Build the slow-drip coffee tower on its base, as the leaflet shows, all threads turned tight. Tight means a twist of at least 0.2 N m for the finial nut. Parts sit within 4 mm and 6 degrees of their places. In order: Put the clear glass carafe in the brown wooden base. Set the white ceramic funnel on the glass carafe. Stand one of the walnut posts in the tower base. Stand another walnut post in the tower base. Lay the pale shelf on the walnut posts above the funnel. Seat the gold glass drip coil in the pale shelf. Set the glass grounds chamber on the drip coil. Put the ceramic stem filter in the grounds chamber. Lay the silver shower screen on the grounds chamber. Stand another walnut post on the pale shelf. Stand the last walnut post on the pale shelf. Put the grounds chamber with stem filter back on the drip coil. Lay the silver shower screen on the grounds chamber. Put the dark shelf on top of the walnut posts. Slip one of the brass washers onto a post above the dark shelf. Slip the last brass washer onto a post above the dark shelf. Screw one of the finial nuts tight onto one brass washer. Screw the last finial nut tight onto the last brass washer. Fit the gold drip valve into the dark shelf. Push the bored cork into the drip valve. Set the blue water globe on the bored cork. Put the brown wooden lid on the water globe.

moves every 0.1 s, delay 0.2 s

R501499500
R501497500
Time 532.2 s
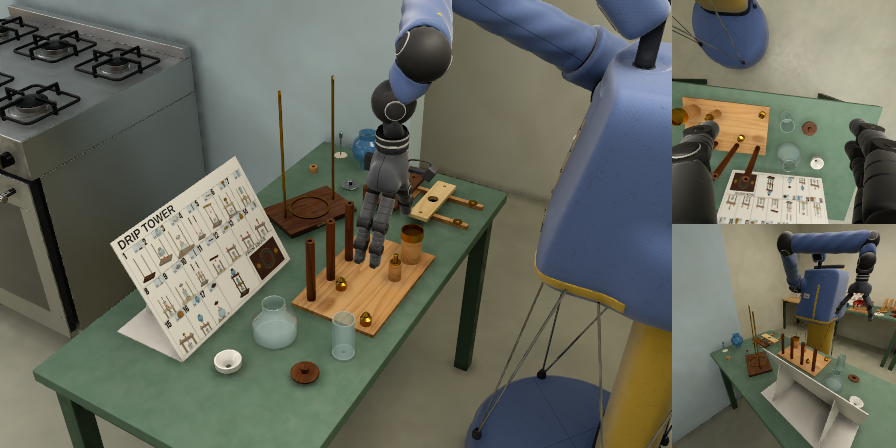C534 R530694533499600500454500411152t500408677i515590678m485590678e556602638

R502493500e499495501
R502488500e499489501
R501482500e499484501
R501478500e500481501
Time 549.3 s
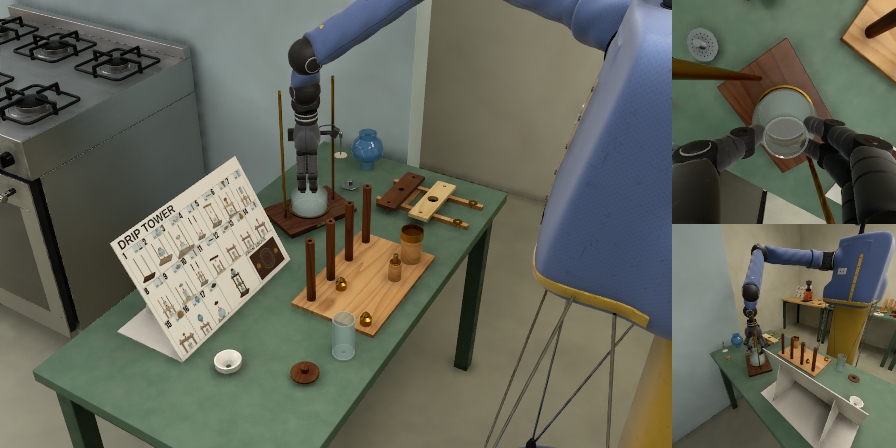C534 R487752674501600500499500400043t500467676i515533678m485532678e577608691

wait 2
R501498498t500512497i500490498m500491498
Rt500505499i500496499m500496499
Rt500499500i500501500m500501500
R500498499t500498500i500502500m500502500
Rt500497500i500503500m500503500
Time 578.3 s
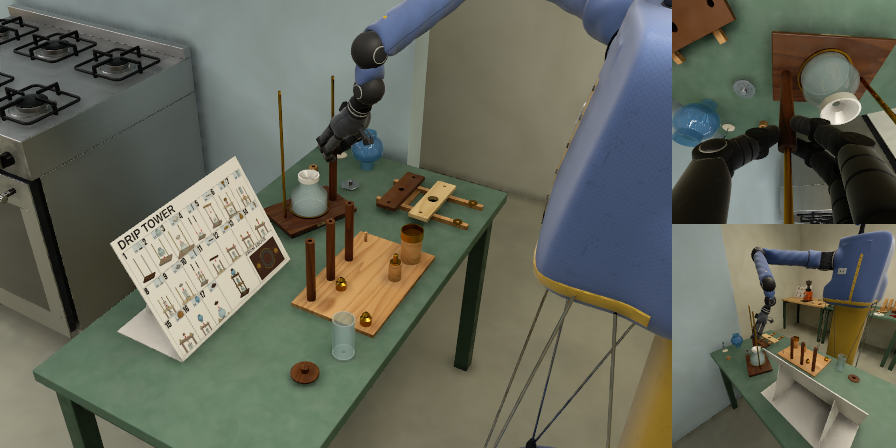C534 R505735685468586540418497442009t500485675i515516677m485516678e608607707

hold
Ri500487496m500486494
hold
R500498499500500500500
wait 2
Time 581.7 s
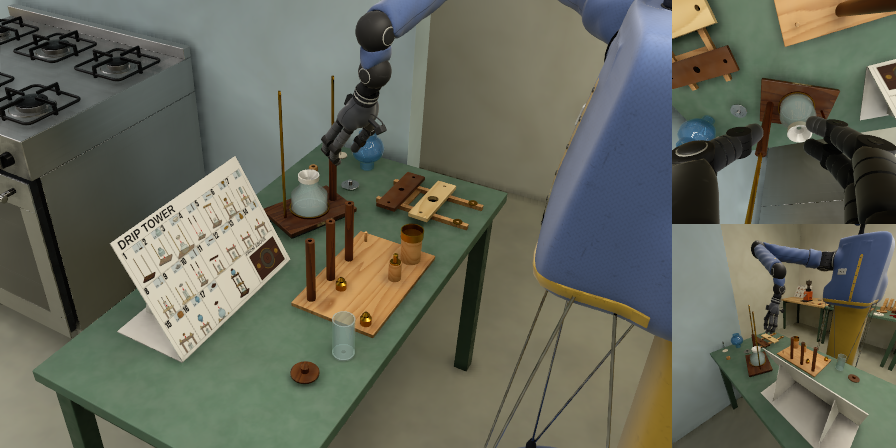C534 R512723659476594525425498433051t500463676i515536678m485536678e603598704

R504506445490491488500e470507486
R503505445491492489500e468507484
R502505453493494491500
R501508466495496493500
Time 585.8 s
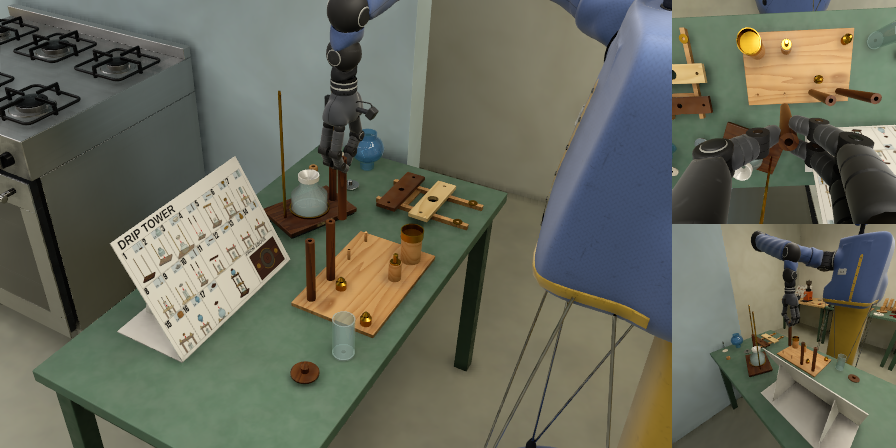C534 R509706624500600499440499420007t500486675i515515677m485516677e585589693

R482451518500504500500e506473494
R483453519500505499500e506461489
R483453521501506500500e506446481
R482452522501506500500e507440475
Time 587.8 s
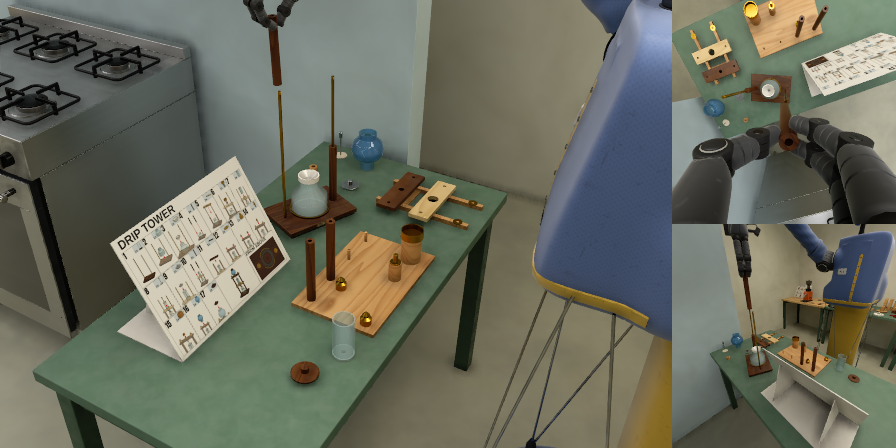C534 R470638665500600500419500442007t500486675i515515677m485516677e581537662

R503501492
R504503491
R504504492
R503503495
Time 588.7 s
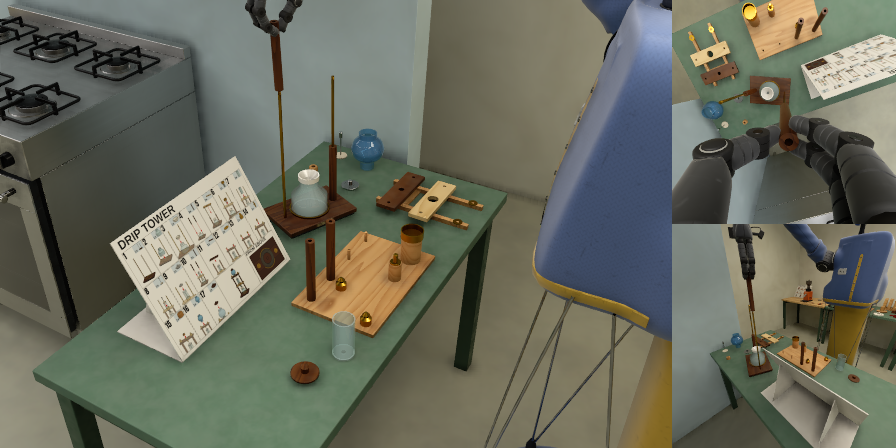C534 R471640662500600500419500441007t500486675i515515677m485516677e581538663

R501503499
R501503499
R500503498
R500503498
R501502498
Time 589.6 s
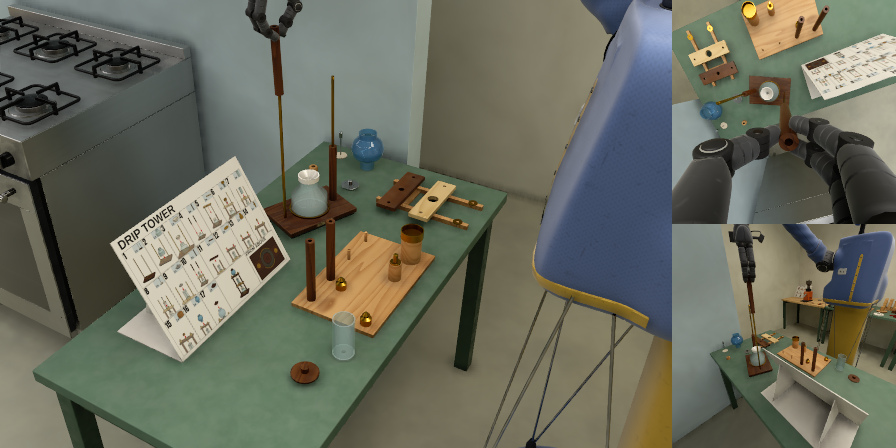C534 R471643662500600500419500441007t500486675i515515677m485516677e581540664

R504519500499501503500
R505533501502500504500e505517517
R503541499506500505500e502518515
R502546495510500507500
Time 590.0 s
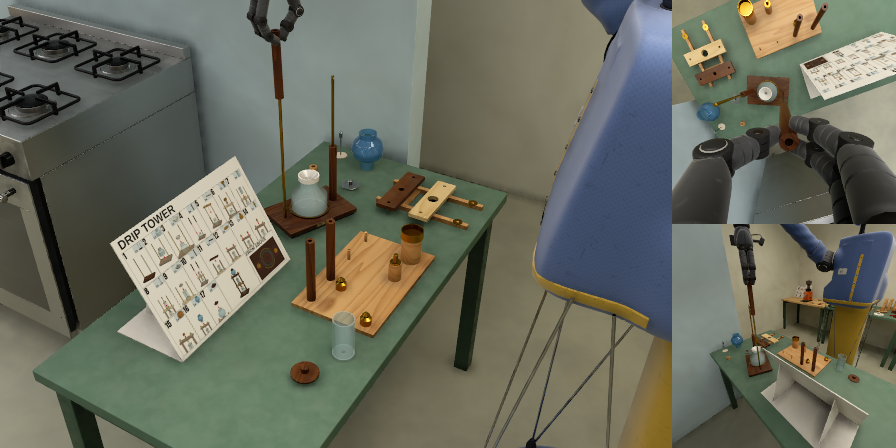C534 R472647663498600499418498442007t500486675i515515677m485516677e583542668

R502547494512500509500e501530523
R503548495514500510500e499532521
R503548497514500511500t500513495m500488495e494526512
R502549495514500511500e491530511
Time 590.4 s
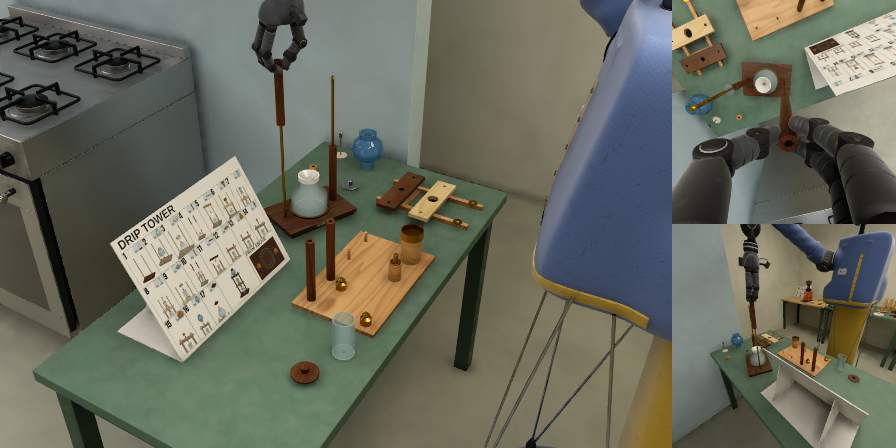C534 R472667662489599512419498442007t500486675i515515677m485516677e584551675

R502548495514500510500e486538511
R502549496514500510500e482536506
R503549496513500509500e481541506
R502547497508500506500e484547509
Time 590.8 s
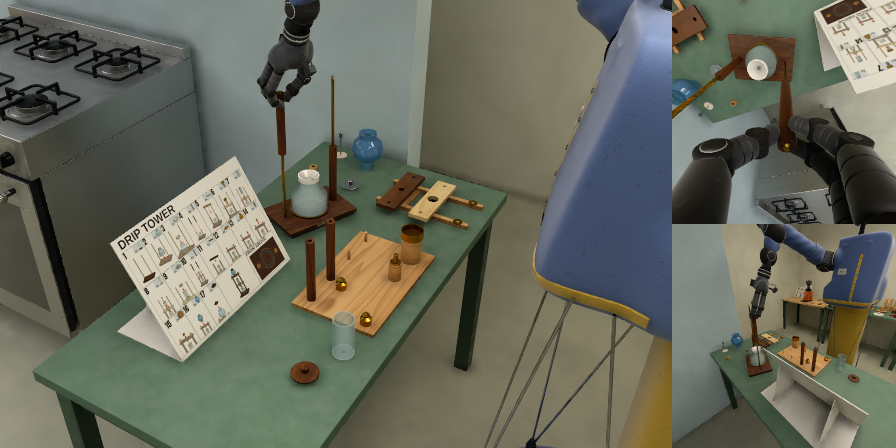C534 R472687662475592530419497442008t500484676i515515677m485516678e581563680

R502547498
R501547498t500514494i500489496m500488494
R501547498
R501545498e491542505
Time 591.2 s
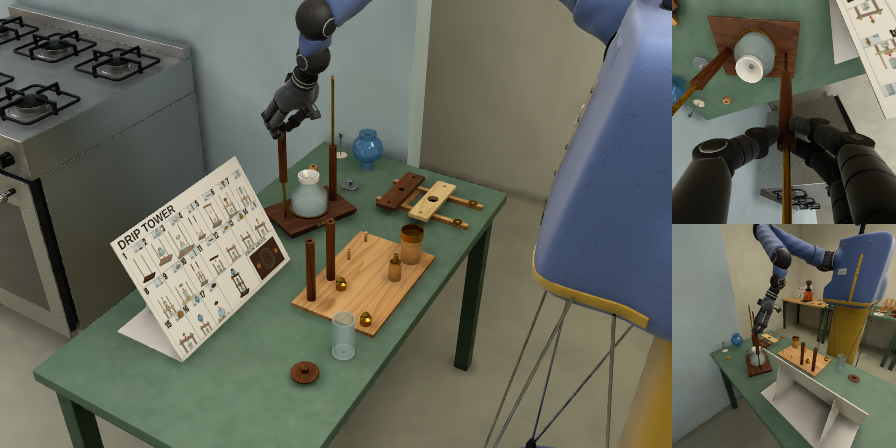C534 R472708661468586540419497442009t500484676i515515677m485516678e574579683

R501541498e494544506
R501531498e496533504
R501520499
R501512498
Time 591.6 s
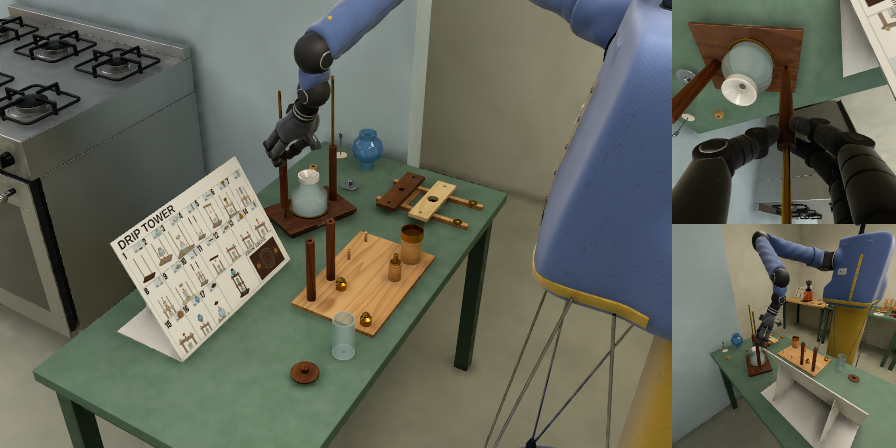C534 R472728661468586540418497442009t500484676i515516677m485517678e570595684

R501510498
R501506498
hold
Rm500486494
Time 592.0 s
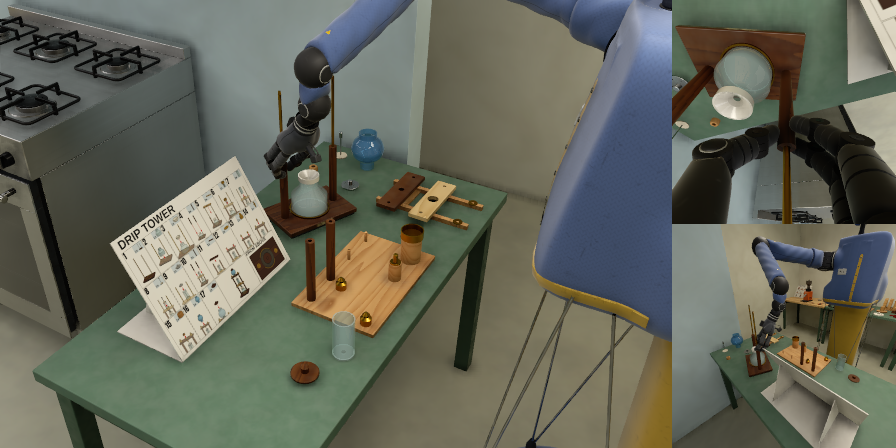C534 R472735661468586540419497442010t500484676i515516677m485517678e569601684

hold
R500499499500500500500
hold
hold
hold
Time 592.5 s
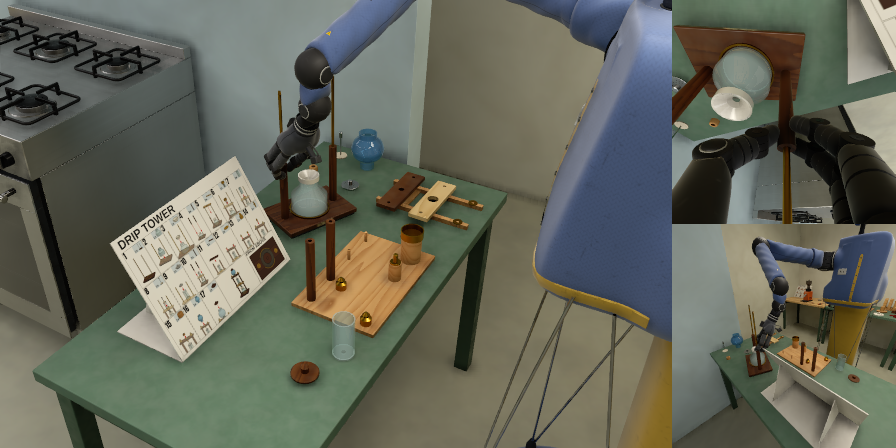C534 R472735662468586540419496442009t500484676i515516677m485517678e570601685

R500498499500500500500
hold
hold
hold
hold
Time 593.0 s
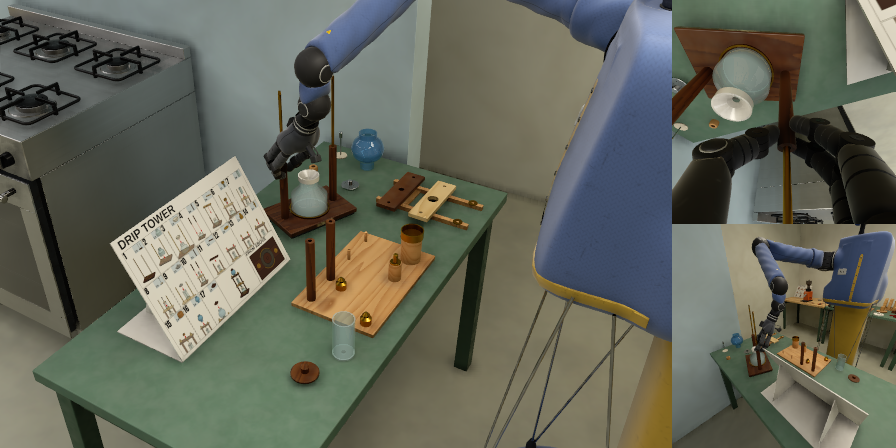C534 R472735662468586539418496442009t500484676i515516677m485517678e570601685

R501499498t500508497i500494498m500493497
R501501498502500500500t500501500i500499500m500499500
R501501497503500500500t500498500i500502500m500501500
Rt500497500i500503500m500503500
R501501498t500496499i500505500m500503499
Rt500491500i500509501m500508500
Rt500483500i500517501m500517500
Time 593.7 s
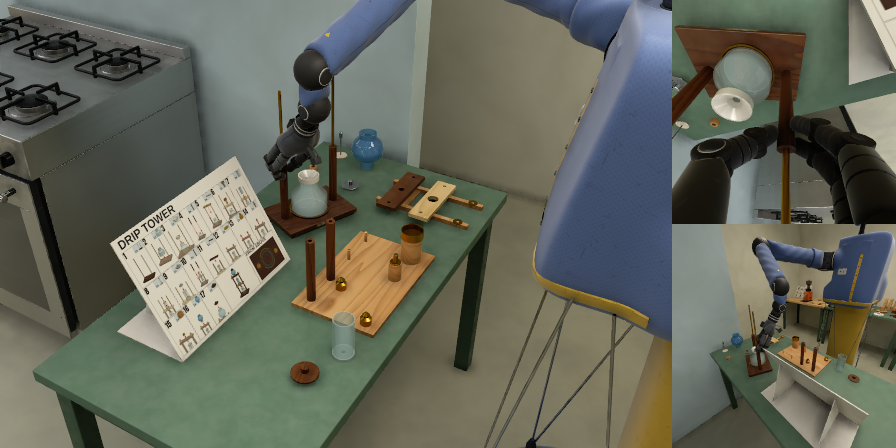C534 R472735661468585541418498442014t500482676i515517677m485519678e569602684

Rt500477501i500523501m500522500
Rt500474500i500526501m500526500
Rt500475500i500525500m500524500
Rm500516500
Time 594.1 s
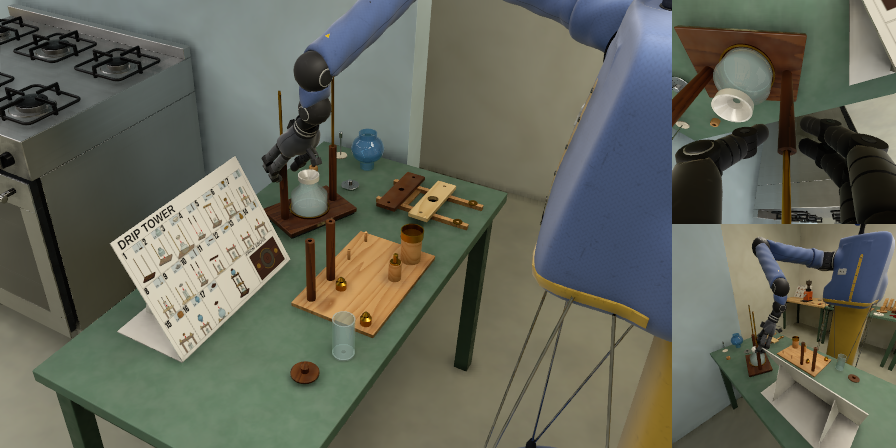C534 R473736661468585541418498442045t500466677i515532678m485534678e569602684

hold
hold
hold
hold
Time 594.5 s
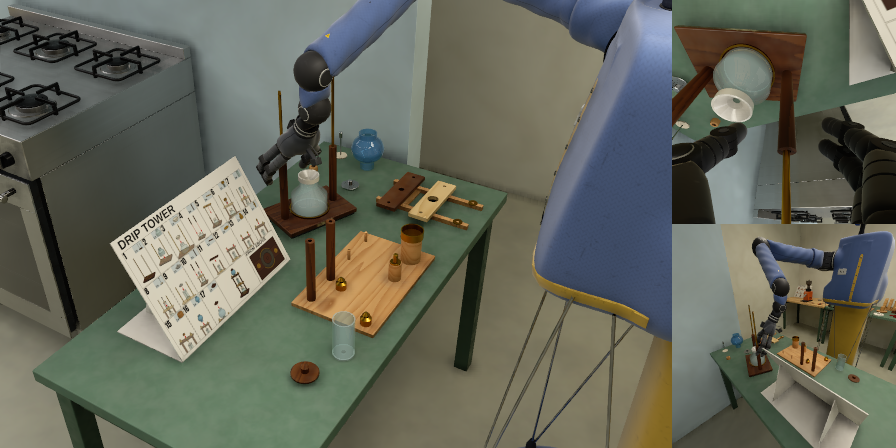C534 R473736661468585541418498442091t500442677i515556678m485556678e568602684

hold
R502493496
R506485492
R509477489500499500500
R511473487499497500500
R516473488499494499500e517481509
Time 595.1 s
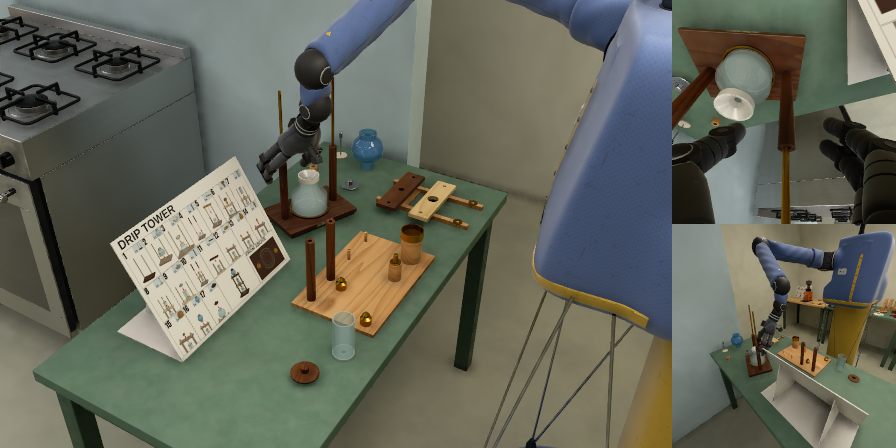C534 R474733660468585541418497442093t500441677i515557678m485557678e569600684

R525475491498489497500
R533481494497485496500
R539491499496483496500
R540500505496482496500e554502531
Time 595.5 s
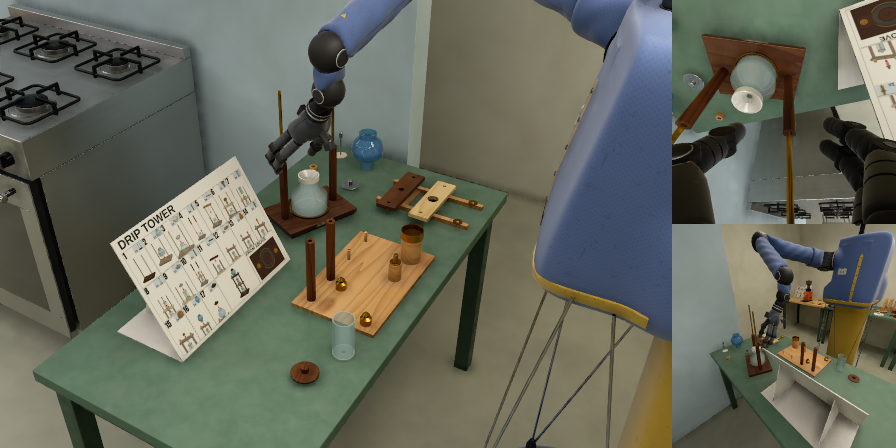C534 R481723656466586537424498435093t500441677i515557678m485557678e577592688

R538507507497482495500
R534510507497481495500
R532513508497481495500e552526526
R531513510497482495500e552530524
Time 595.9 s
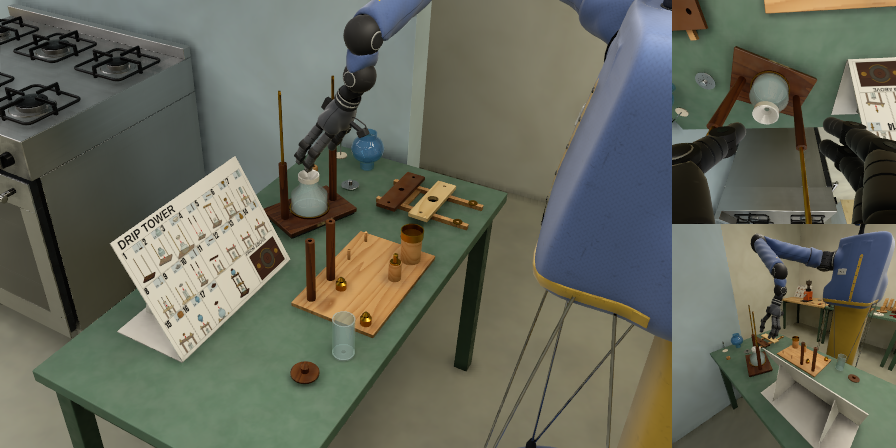C534 R497722657463590524444499417093t500441677i515557678m485557678e597591700

R530514510497482495500
R527514509498481495500
R526515508499481495500
R526515508499482495500
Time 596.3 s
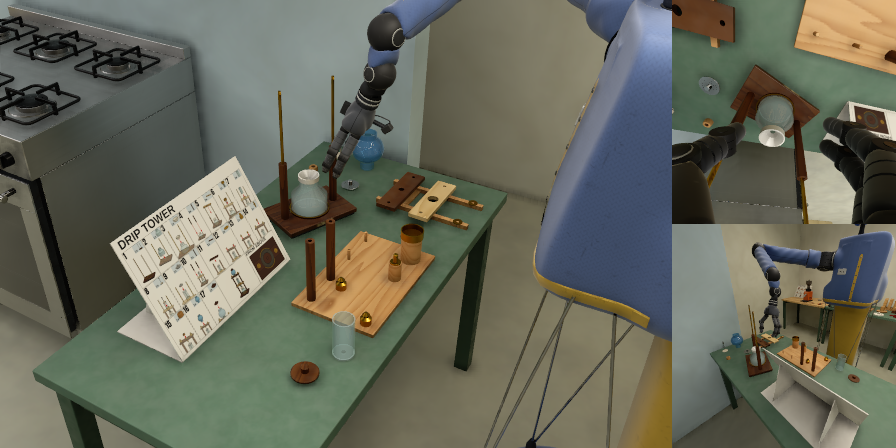C534 R510728661465593511468499405093t500441677i515557678m485557678e617600710

R525514508499482495500e526517507
R525514509500482494500e525519507
R525515509500482494500e520514505
R524515509501482495500e515507503
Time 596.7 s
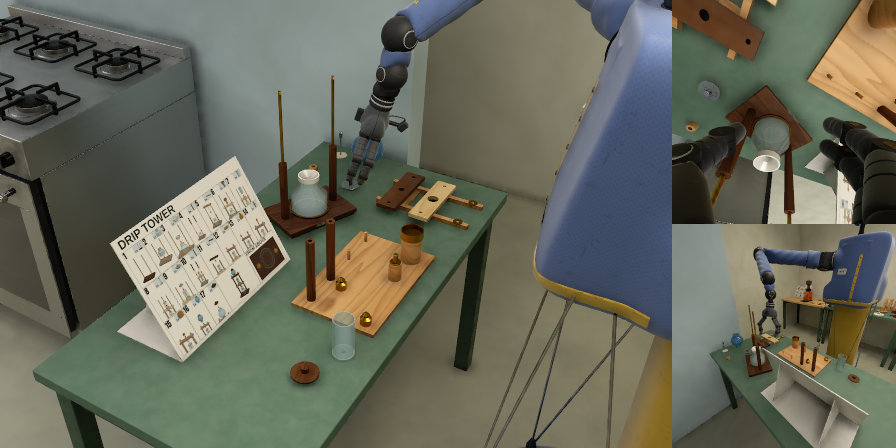C534 R521735664471596501495499400093t500441677i515557678m485557678e629605713

R524516508501482495500e511507502
R525515508501482495500e515515503
R525515509502482495500e514517503
R526515509502482495500
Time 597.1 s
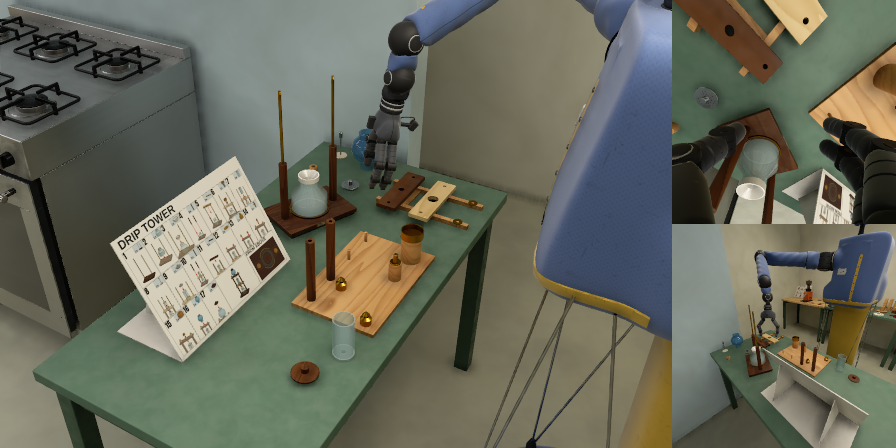C534 R531742669479598495522500403093t500441677i515557678m485557678e636609715

R526515509503482495500
R527516508503482495500e507508501
R528516508503482495500
R531516509503481496500
